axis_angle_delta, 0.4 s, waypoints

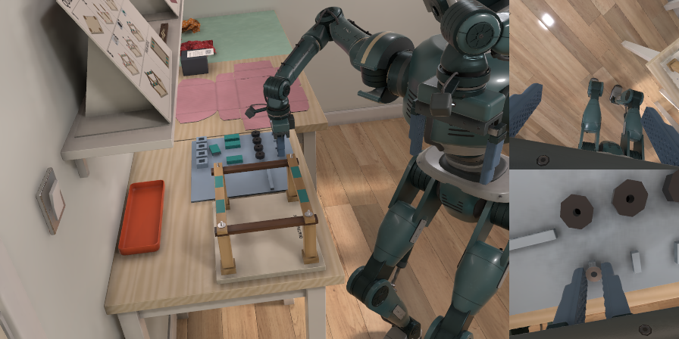R 198 -467 26, -1 0 -100, -58 -81 0, 17. L 450 214 398, 0 0 -100, 0 -100 0, 110. Base. Camera 1086 547 840, -51 -66 -55, -76 65 -8

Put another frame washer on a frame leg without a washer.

right position: 12.1 3.5 10.1; rotation: 0.30 -0.95 0.08 0.6; gripper: 1.4
left position: 0.0 0.0 0.0
base: 0.0 0.0 0.0
